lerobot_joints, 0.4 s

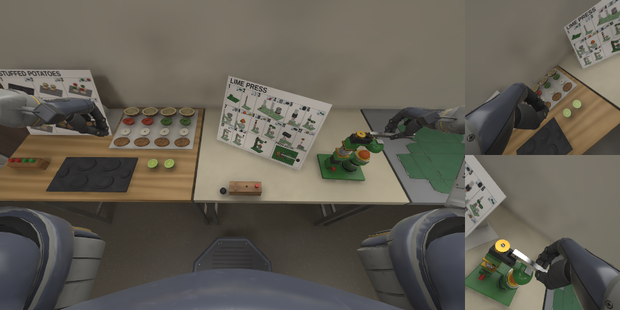R joints 81 56 -48 83 57 -81 -18, 466 -535 250, 5 -1 -100, 100 -6 5, 7, tips 15 36 124, 24 58 125, 6 58 125, -10 42 56, -22 41 51. L joints 93 76 -63 116 83 -83 9, 399 358 334, 0 0 -100, -99 17 0, 0, tips 16 -49 121, 21 -54 126, 6 -47 124, -10 -43 56, -22 -42 51. Torso joints 672. Base. Head 0 58. Camera 102 0 699, 53 0 -85, 0 -100 0
{"right_j1.pos": 81.3, "right_j2.pos": 55.8, "right_j3.pos": -47.6, "right_j4.pos": 83.4, "right_j5.pos": 57.4, "right_j6.pos": -81.4, "right_j7.pos": -18.0, "right_grip.pos": 7, "right_thumb_x.pos": 14.8, "right_thumb_y.pos": 36.0, "right_thumb_z.pos": 124.0, "right_index_x.pos": 24.0, "right_index_y.pos": 57.6, "right_index_z.pos": 125.3, "right_middle_x.pos": 5.7, "right_middle_y.pos": 57.8, "right_middle_z.pos": 125.1, "right_ring_x.pos": -10.1, "right_ring_y.pos": 42.5, "right_ring_z.pos": 56.0, "right_little_x.pos": -21.8, "right_little_y.pos": 41.4, "right_little_z.pos": 50.9, "left_j1.pos": 92.7, "left_j2.pos": 76.5, "left_j3.pos": -63.5, "left_j4.pos": 115.7, "left_j5.pos": 82.7, "left_j6.pos": -83.1, "left_j7.pos": 8.6, "left_grip.pos": 0, "left_thumb_x.pos": 15.7, "left_thumb_y.pos": -49.0, "left_thumb_z.pos": 121.3, "left_index_x.pos": 20.7, "left_index_y.pos": -53.9, "left_index_z.pos": 125.7, "left_middle_x.pos": 6.2, "left_middle_y.pos": -47.1, "left_middle_z.pos": 123.7, "left_ring_x.pos": -10.1, "left_ring_y.pos": -42.7, "left_ring_z.pos": 55.6, "left_little_x.pos": -21.9, "left_little_y.pos": -41.8, "left_little_z.pos": 50.6, "t1.pos": 672.2, "forward.pos": 0.0, "left.pos": 0.0, "turn_left.pos": 0.0, "pan.pos": 0.0, "tilt.pos": 57.9}

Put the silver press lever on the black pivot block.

{"right_j1.pos": 81.3, "right_j2.pos": 55.7, "right_j3.pos": -47.7, "right_j4.pos": 83.8, "right_j5.pos": 57.3, "right_j6.pos": -81.5, "right_j7.pos": -17.7, "right_grip.pos": 0, "right_thumb_x.pos": 16.9, "right_thumb_y.pos": 56.1, "right_thumb_z.pos": 116.3, "right_index_x.pos": 21.9, "right_index_y.pos": 47.0, "right_index_z.pos": 121.4, "right_middle_x.pos": 5.3, "right_middle_y.pos": 48.3, "right_middle_z.pos": 120.8, "right_ring_x.pos": -10.5, "right_ring_y.pos": 42.0, "right_ring_z.pos": 56.6, "right_little_x.pos": -21.4, "right_little_y.pos": 41.4, "right_little_z.pos": 50.9, "left_j1.pos": 92.7, "left_j2.pos": 76.4, "left_j3.pos": -63.5, "left_j4.pos": 115.7, "left_j5.pos": 82.7, "left_j6.pos": -83.1, "left_j7.pos": 8.5, "left_grip.pos": 0, "left_thumb_x.pos": 19.2, "left_thumb_y.pos": -74.5, "left_thumb_z.pos": 106.7, "left_index_x.pos": 19.6, "left_index_y.pos": -36.2, "left_index_z.pos": 117.7, "left_middle_x.pos": 4.1, "left_middle_y.pos": -34.2, "left_middle_z.pos": 115.7, "left_ring_x.pos": -10.2, "left_ring_y.pos": -42.6, "left_ring_z.pos": 55.7, "left_little_x.pos": -21.5, "left_little_y.pos": -41.7, "left_little_z.pos": 50.5, "t1.pos": 672.3, "forward.pos": 0.0, "left.pos": 0.1, "turn_left.pos": 0.0, "pan.pos": 0.0, "tilt.pos": 57.9}
